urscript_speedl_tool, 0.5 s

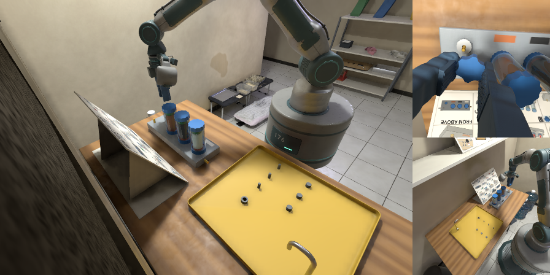R -186 403 763, 4 100 -6, 49 -7 -87, 29. Base. Camera 569, -3 64 77, 100 4 0

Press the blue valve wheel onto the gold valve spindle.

speedl(in_tool([-0.007, -0.029, 0.091, 0.00, 0.00, 0.00]), a=5)
rq_move(254)
set_base([0.000, 0.000, 0.000])
